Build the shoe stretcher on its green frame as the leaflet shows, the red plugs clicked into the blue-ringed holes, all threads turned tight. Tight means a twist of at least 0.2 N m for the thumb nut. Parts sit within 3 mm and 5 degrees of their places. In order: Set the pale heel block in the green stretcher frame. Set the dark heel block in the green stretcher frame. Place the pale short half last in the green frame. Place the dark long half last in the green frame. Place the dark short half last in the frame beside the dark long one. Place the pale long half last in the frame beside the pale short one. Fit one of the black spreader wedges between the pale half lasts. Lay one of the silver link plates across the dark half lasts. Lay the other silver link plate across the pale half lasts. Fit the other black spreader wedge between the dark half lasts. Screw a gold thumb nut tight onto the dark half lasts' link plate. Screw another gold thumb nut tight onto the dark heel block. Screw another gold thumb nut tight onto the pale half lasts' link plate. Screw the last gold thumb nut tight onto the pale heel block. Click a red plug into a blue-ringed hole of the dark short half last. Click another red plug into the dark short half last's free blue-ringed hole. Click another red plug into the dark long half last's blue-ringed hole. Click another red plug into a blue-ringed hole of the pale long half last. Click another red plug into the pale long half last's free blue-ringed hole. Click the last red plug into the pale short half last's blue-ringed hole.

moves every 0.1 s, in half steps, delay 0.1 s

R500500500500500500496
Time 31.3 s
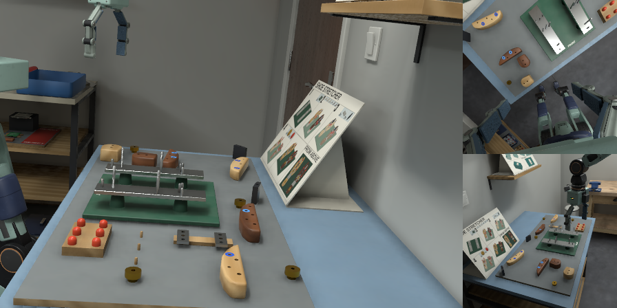C515 R429532585501600500470500405138e352421599

R501508502500498500500
R502522508500496500485
R502546520500492500500
R502572529500488500480
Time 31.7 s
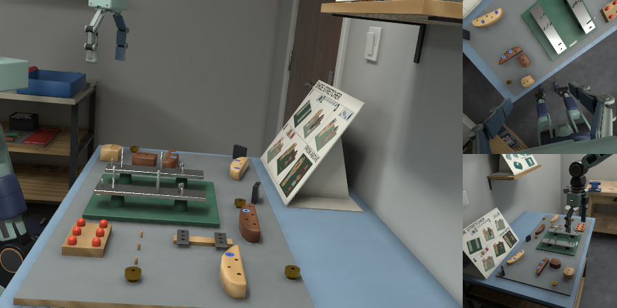C515 R429537587501600500473500404122e354422599

R503594535500484500500
R506606540500482500478
R505610543500480500500
R504608541501480497483
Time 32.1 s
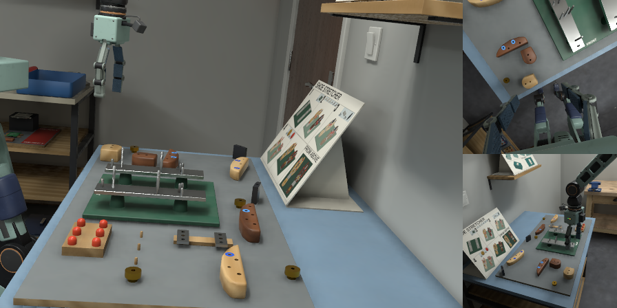C515 R430560596500600500486500401095e369427600

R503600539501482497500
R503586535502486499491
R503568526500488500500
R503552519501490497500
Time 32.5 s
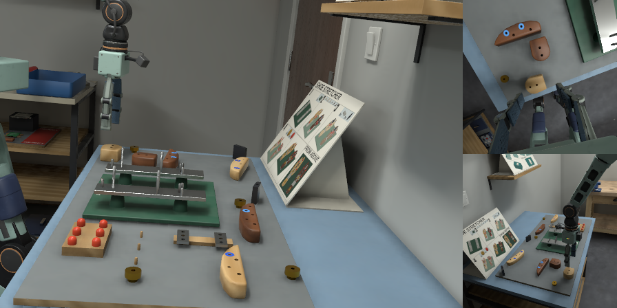C515 R430579603500600500498500400080e384435602

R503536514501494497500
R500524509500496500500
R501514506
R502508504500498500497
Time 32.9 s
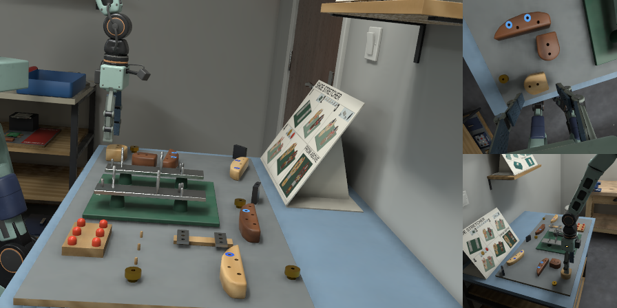C515 R431585605500600500502500400080e389438603

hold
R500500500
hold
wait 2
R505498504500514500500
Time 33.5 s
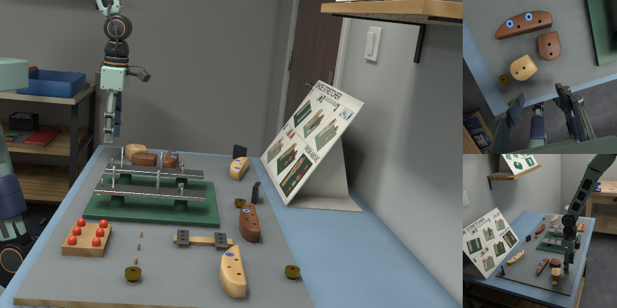C515 R431585606500600500502500400077e389438603

R513498507500530500497
R523496513500554500500
R530492518500576500496
R537490521499588498500
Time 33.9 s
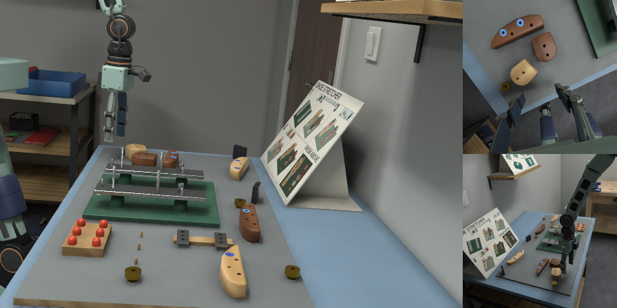C515 R434584608500600501472501404073e390439608

R539490522499594498500
R537492518500590500500
R533496518500578500497
R526500513500562500500
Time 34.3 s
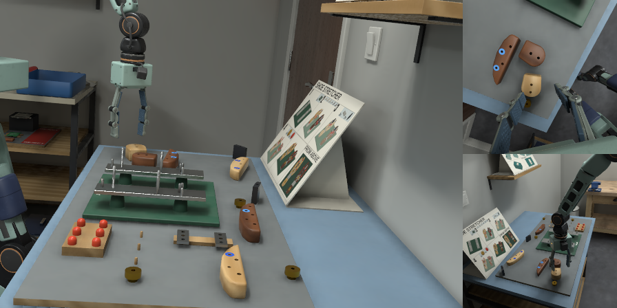C515 R442582612501600500418501443072e391442618

R519504510499546498500
R512510505499528498500
R506514503500514500500
R504512503502506499500
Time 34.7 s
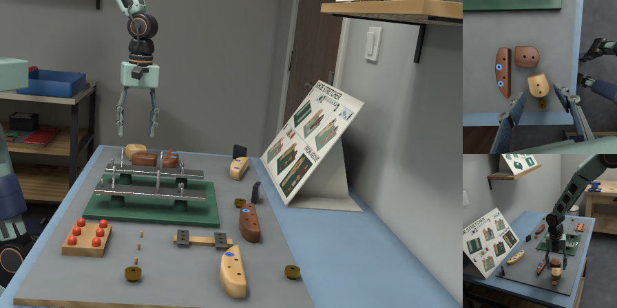C515 R446584614501600500405501470070e393445622

hold
R499502498
hold
hold
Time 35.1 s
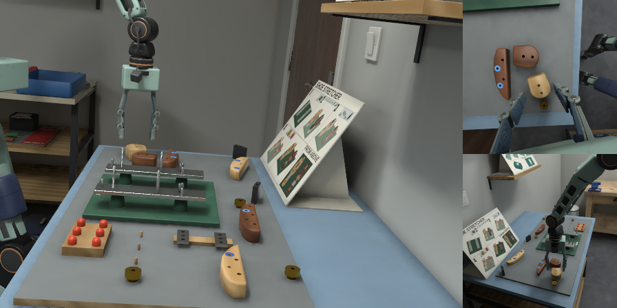C515 R446585614501600501404501471070e394445621

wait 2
R498512501500494500500
R498526501500488500496
R500534500500490500500
R502534499500496500497
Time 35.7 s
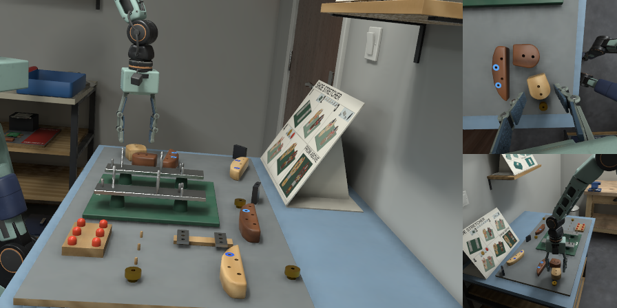C515 R446589614501600501406501466066e396448621

R500526500
R500518500
R500510500
R500506500
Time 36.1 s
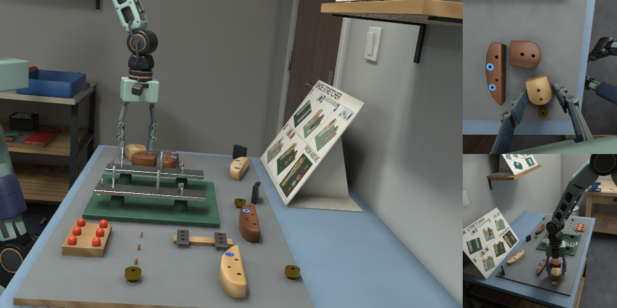C515 R446594614501600501406501466065e399450621

hold
hold
R500500500500500500478
hold
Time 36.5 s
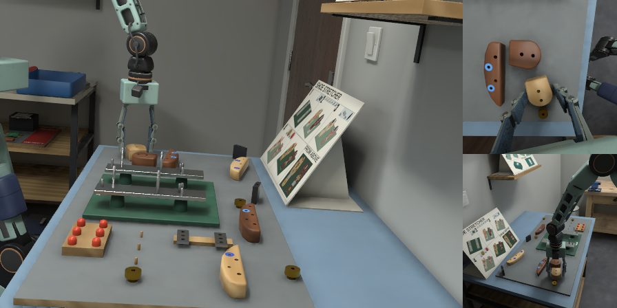C515 R446595614501600501406501466065e399451621

hold
hold
hold
hold
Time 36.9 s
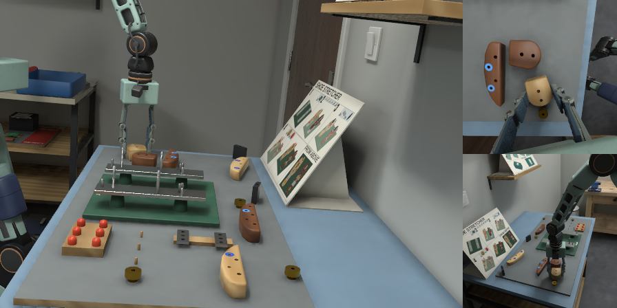C515 R446595614501600501406501466054e399451621

hold
hold
R500482500
R500462496500498500500
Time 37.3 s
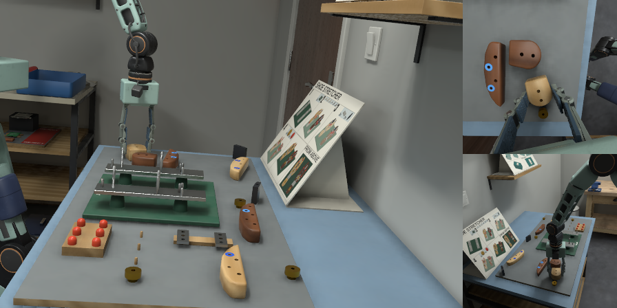C515 R446593614501600501406501466054e398450621

R498434476500486500500
R498420451500472500500
R498428417500454500500
R497448390498438501500
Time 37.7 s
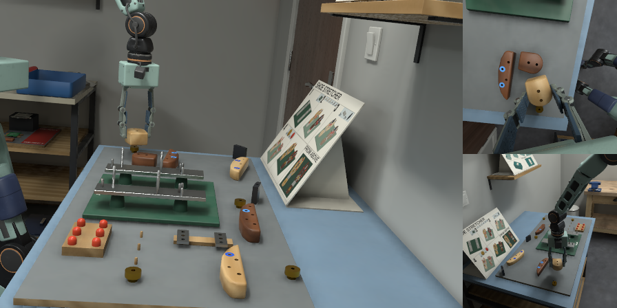C515 R446578604502600501415502447054e390440613

R498464376498430501500
R497470374500428500500
R497470374500426500500
R496470377500428500500
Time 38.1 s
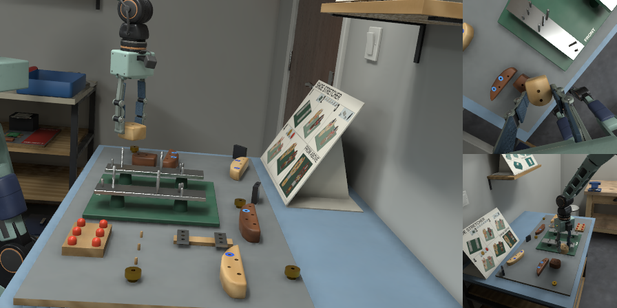C515 R446571577501600501454501411054e387437594

R499472382498434501500
R500478395498442501500
R499488419499452498500
R499496439499464498500
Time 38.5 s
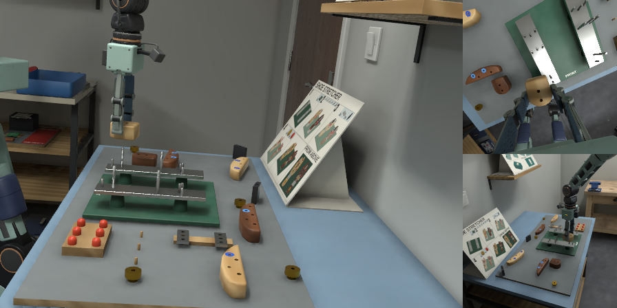C515 R446566554501600501497501400054e385438581

R499504464499478498500
R499512482500488500500
R501512493
R501506497
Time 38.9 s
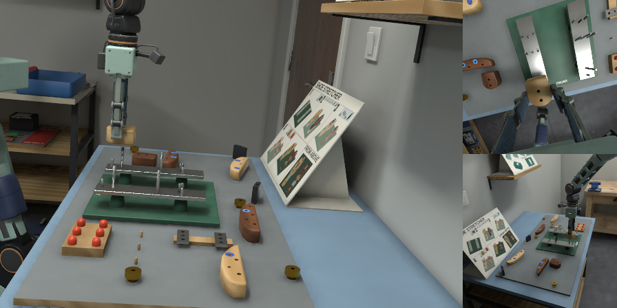C515 R446568549501600501508501400054e386440577

R500502500
hold
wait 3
R502500499
R501504497498500501500
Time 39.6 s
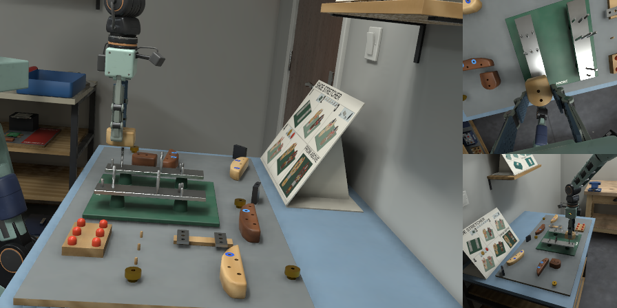C515 R446568548501600501508501400054e386440577

R500508496
R501508497
R501508497
R500510500
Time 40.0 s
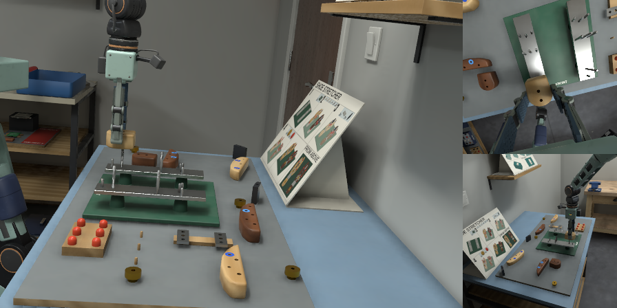C515 R446570548501600500508500400054e388441577

R500512500
R498510501
R498510501
R500510500
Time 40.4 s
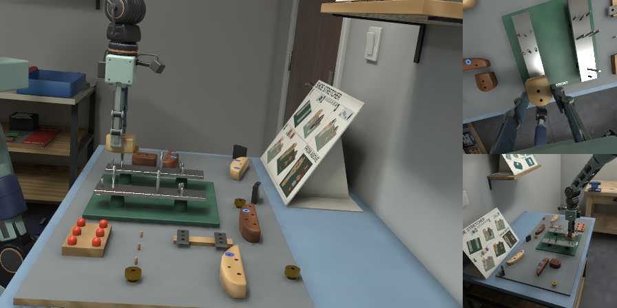C515 R446573548501600500508500400054e389442576

R502510499
R502510499
R500512500
R498512501
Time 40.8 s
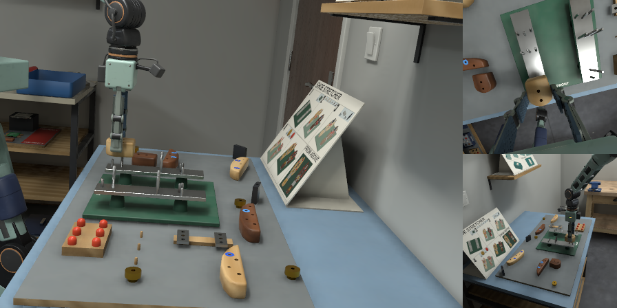C515 R446575548501600500508500400054e390443575

R498510501
R500510500
R500510500
R502510499
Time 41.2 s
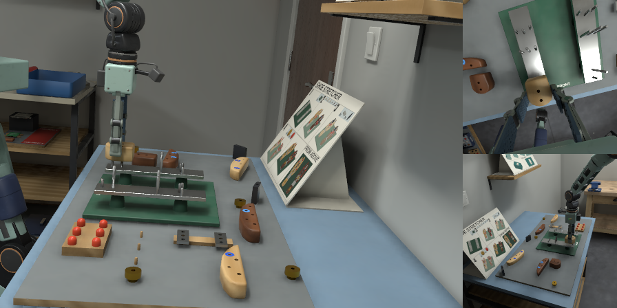C515 R446577548501600500508500400054e391445575

R500510500
R500510500
R500512500
R500512500
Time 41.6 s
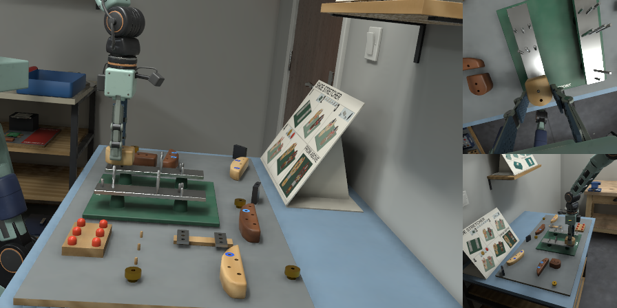C515 R446580548501600500508500400054e392446574

R500510500
R500508500
R500508500
hold
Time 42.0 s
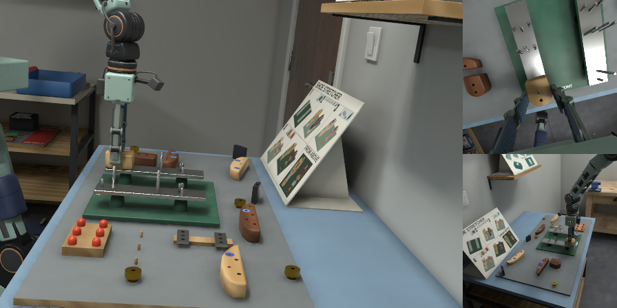C515 R446582548501600500508500400054e393447574

hold
R500500500500500500511
hold
hold
hold
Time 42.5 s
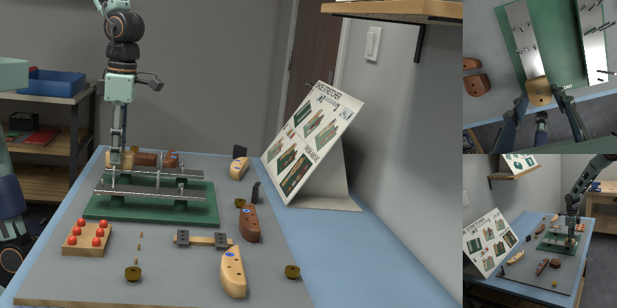C515 R446582548501600500508500400065e393447574

hold
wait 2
R500482500
R499464503e487480518
R503438519e476468531
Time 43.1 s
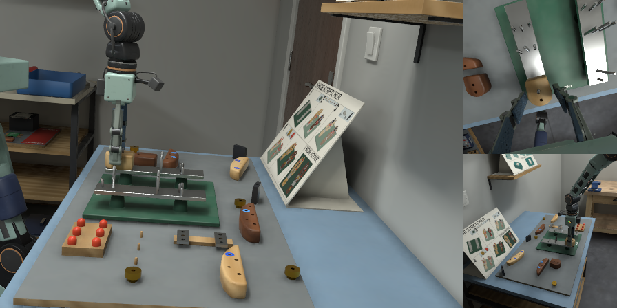C515 R446579548501600500508500400065e391445576

R507428542500502500500
R513456575500506500500
R519500606500508500503
R523532617499508503500
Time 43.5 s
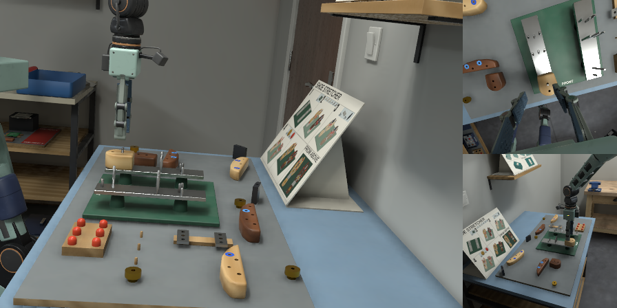C515 R448569560502600500505500400065e388439585

R523544613499508503503
R521544600500508500500
R517540586501506497500
R511534567502504499500
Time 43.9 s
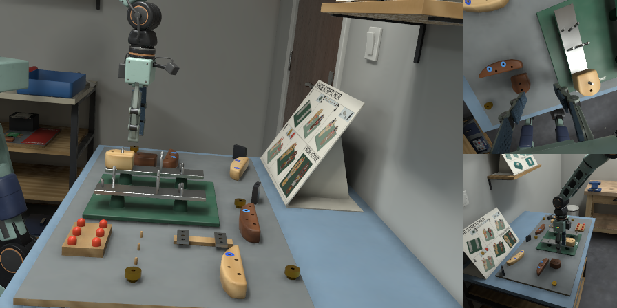C515 R452578584501600499499499400069e395443596

R508530548502504499500
R506524528
R502518512
R502512504
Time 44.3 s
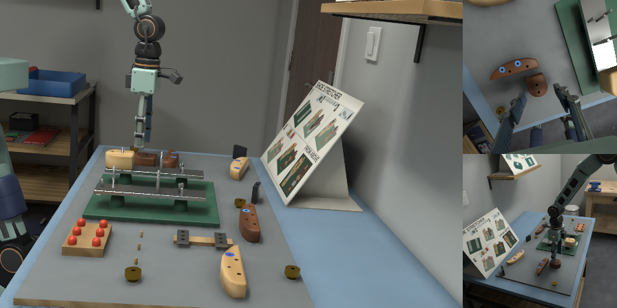C515 R453584593501600500497500400069e398446599

R501506502500500500500
R500502500
hold
hold
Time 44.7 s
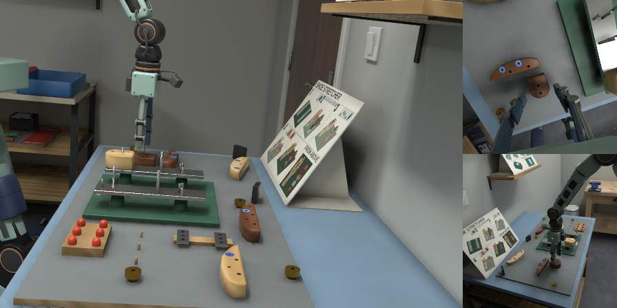C515 R454585593501600500497500400069e399447599

hold
hold
R500512500
R501526502500500500497
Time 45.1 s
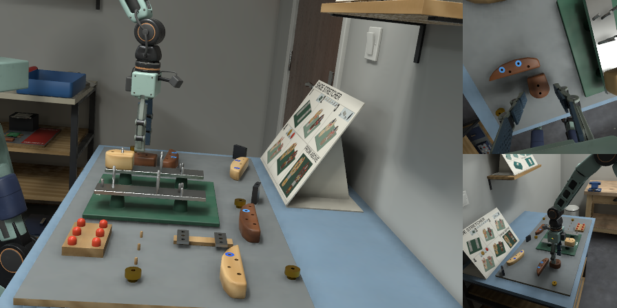C515 R454586593501600500497500400069e399447599

R501534502
R501532502
R500526500
R500518500
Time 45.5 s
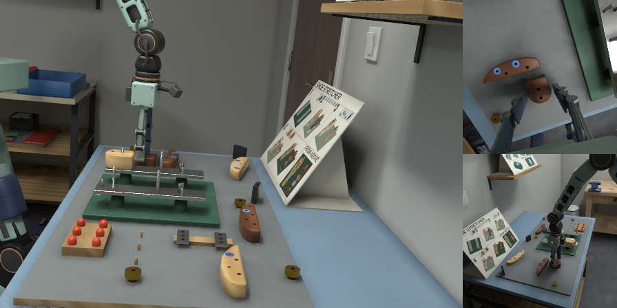C515 R454593593501600500497500400066e403451599

R500510500
R500506500
hold
hold
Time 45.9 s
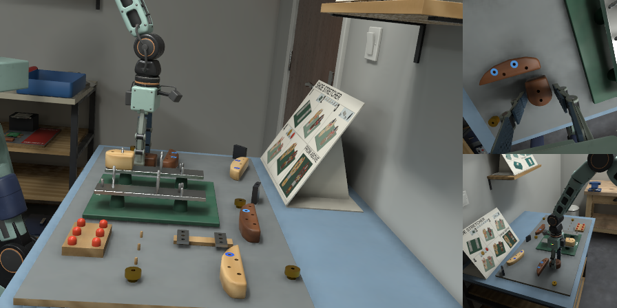C515 R454594593501600500497500400066e404452599

R500498500500500500477
hold
hold
hold
